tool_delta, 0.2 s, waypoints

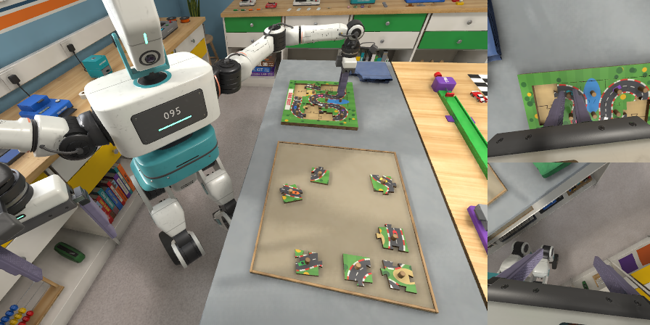R -367 433 209, 0 100 0, -81 0 -59, 128. L 395 598 1004, 0 100 0, -17 0 -98, 21. Base. Camera 628, -6 71 70, 100 8 0

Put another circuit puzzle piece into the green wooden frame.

R500500500 L500500501500500500511 B500500500
